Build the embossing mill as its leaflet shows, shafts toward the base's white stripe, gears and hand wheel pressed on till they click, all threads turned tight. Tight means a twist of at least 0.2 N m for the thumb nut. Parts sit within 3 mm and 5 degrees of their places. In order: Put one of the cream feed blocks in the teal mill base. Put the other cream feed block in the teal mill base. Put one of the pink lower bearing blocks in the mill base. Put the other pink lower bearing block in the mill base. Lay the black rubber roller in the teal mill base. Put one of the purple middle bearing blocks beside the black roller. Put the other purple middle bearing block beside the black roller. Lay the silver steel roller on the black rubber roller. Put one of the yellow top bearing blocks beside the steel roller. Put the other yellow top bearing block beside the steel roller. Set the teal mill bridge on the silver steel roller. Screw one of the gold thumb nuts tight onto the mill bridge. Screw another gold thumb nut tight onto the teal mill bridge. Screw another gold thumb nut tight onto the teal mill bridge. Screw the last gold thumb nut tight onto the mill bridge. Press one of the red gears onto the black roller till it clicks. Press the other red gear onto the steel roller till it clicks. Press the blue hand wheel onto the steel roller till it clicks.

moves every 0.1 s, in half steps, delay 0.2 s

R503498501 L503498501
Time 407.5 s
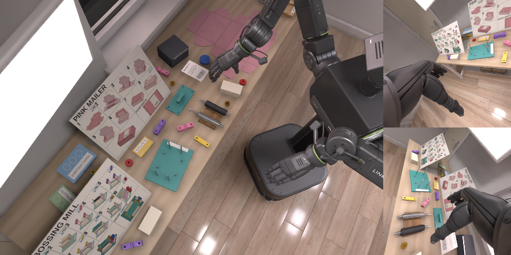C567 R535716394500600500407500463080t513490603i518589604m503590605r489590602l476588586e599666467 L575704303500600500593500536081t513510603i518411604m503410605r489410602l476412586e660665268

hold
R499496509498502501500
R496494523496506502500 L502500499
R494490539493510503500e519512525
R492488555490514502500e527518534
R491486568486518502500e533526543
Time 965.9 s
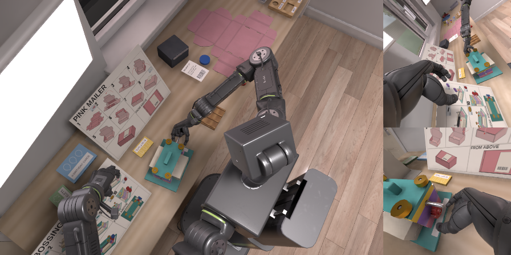C567 R493785353492565424411530535028t512511604i512567605m505537562r491534555l482533550e576722415 L444714291500600500484500401040t512487604i520434605m506434605r492466555l482467550e460688200

hold
Rt500503500i500497500
Rt500508500i500492500
Rt500503500i500495500
Rt501506500i501495500m500500499r500500499l500500499
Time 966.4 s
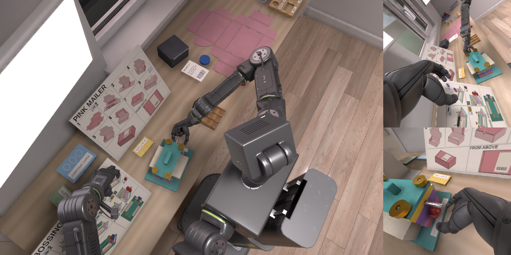C567 R493785353492565424411530535025t512513604i512566605m505537562r491534555l482533550e576721415 L444714291500600500484500401040t512487604i520434605m506434605r492466555l482467550e460688200

Rt500500501i500498500m500500501r500499500l500499500
Rt500503500i500495500m500500501
Rt500504500
Rt500505500i500496500
Rt500504499i500497499m500500499
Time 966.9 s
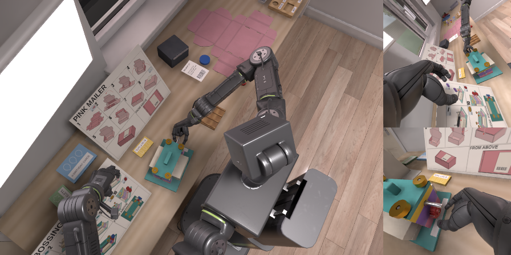C567 R493785353492565424411530535017t513518605i513559605m505536562r492534555l482532550e576721415 L444714291500600500484500401040t512487604i520434605m506434605r492466555l482467550e460688200

Rt500501500i500499500m499500500
Rt500502500i500498500
Rt500506499i501494499m500500499r500501499l500501499
Rt500501500i500499500m501500500r500501500l500501500
Rt500499500i500502500
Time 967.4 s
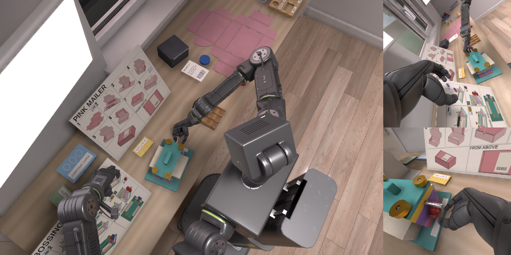C567 R493785353492565424411530535010t513523604i513555605m505536562r492533555l482532550e576721415 L444714291500600500484500401040t512487604i520434605m506434605r492466555l482467550e460688200

Ri499504501m500500501r500500501
hold
hold
R500500496
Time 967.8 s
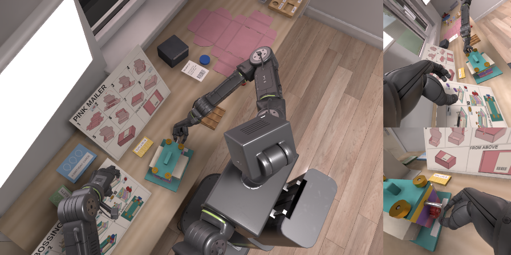C567 R493785353492565424411530535010t513524604i513556605m505536563r492534556l482533550e576721415 L444714291500600500484500401040t512487604i520434605m506434605r492466555l482467550e460688200

R498500490
R497500486
R497500486
R498500486
R497500488
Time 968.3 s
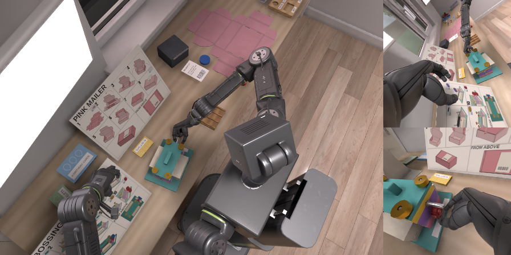C567 R492785352492565424411530535010t513523604i513556606m505536563r492534556l482533550e575722415 L444714291500600500484500401040t512487604i520434605m506434605r492466555l482467550e460688200

R498498490
R500498494
hold
hold
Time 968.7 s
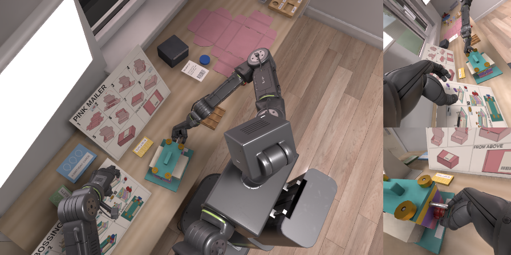C567 R492785351492565424411530535010t512523604i512556605m505536563r492534556l482533550e574723415 L444714291500600500484500401040t512487604i520434605m506434605r492466555l482467550e460688200

Rt501499501
R499500492
R497500488
R498500484
R496498480t502500500
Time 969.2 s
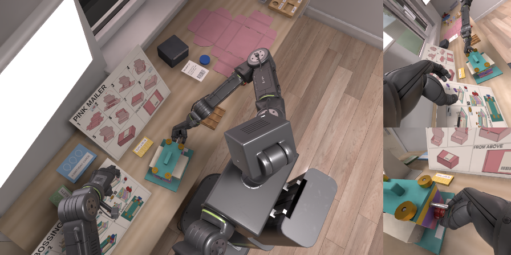C567 R491785351492565424411530535011t512523605i512556605m505536563r492534556l482533550e574724415 L444714291500600500484500401040t512487604i520434605m506434605r492466555l482467550e460688200

Ri501499499
Rt504501500
Rt506502500i501496499
Rt503504499i500497499
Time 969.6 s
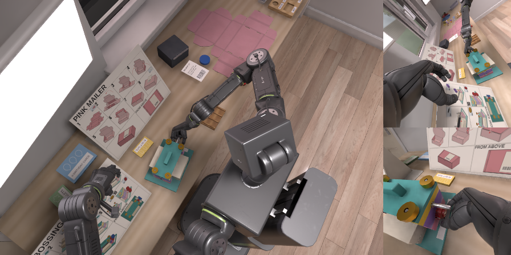C567 R491785349492565424411530535014t509521605i512559605m505536563r492534556l482533550e573724414 L444714292500600500484500401040t512487604i520434605m506434605r492466555l482467550e460688200

Rt501509498i501494499m500500499r500500499l500500499
Rt500513497i501489498m500500497r500500497l500500498
R500498494t500514497i502487497l501500498
R497498488i502486497m500500497l501500498
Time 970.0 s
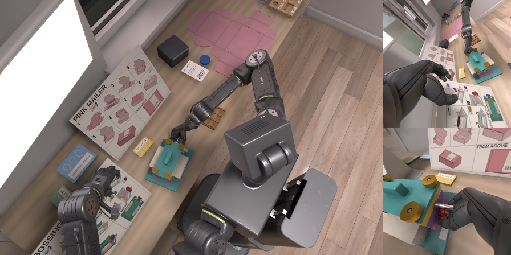C567 R491785348492565424411530535014t512521605i512559605m505537562r492534555l482533550e573725414 L444714291500600500484500401040t512487604i520434605m506434605r492466555l482467550e460688200

R496498484t502513497m500500497r500500498l501500498
R495498483i502487497r500500498
R495498478m500500497r500500498l500500498
R495498476
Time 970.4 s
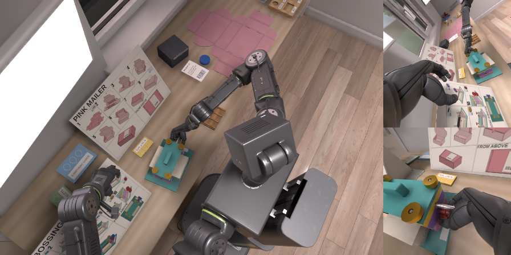C567 R490785348492565425411530536013t509522604i512558605m506537558r492534552l483533547e572726414 L444714291500600500484500401040t512487604i520434605m506434605r492466555l482467550e460688200

R494498474t504514496m500500497r500500498l500500498
R500498494500500500500
hold
Rt504513497m500501498r500501498l500501499
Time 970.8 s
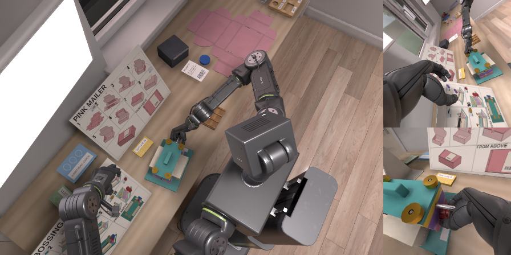C567 R490785348491566425412530537013t509522604i512558605m506537555r492534550l482533545e572726414 L444714292500600500484500401040t512487604i520434605m506434605r492466555l482467550e460688200

R500498494499496503500
hold
R499498492498498501500
hold
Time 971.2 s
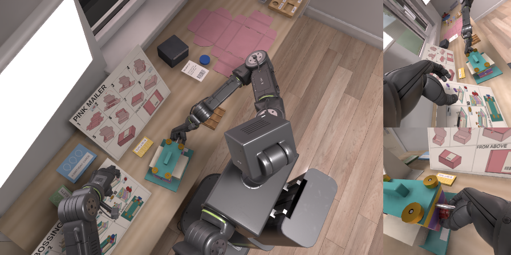C567 R490785348491566425412529536013t509522604i512558605m506538553r492535548l482534544e572726414 L444714291500600500484500401040t512487604i520434605m506434605r492466555l482467550e460688200

R499498487498498501500
R497498482
R495498478
R494498474
R493498473
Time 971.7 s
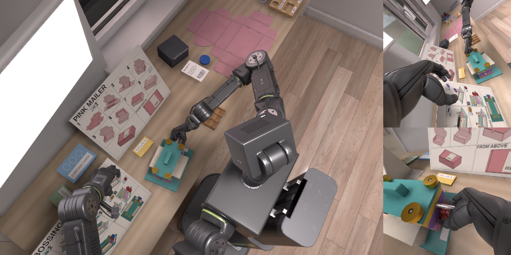C567 R490786348491565425411529536013t509522604i512558605m506538553r492535548l482534544e572726414 L444714291500600500484500401040t512487604i520434605m506434605r492466555l482467550e460688200

hold
R500498494500500500500
R503498497500498500500
hold
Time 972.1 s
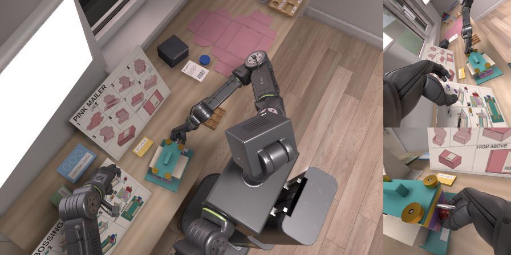C567 R490786347491566425412529537013t509522604i512558605m506538553r492535548l482534544e572727414 L444714292500600500484500401040t512487604i520434605m506434605r492466555l482467550e460688200

hold
hold
hold
R500498494498498501500
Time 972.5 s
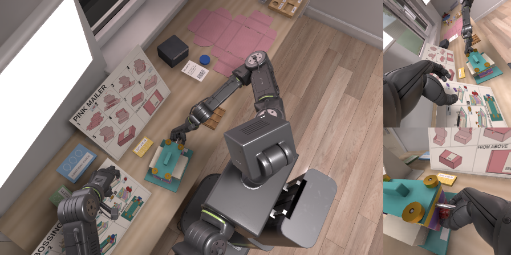C567 R490785347491566425412529536012t509523604i512558605m506538553r492535548l482534544e572726414 L444714291500600500484500401040t512487604i520434605m506434605r492466555l482467550e460688200

R499498492
R499498487498498501500
R498498484
R497498482
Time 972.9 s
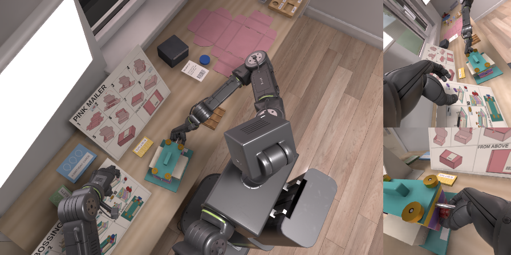C567 R490786347491565425411529536012t509523604i512558605m506538553r492535548l482534544e572726414 L444714291500600500484500401040t512487604i520434605m506434605r492466555l482467550e460688200

R495498478
R494498474
hold
R494498474
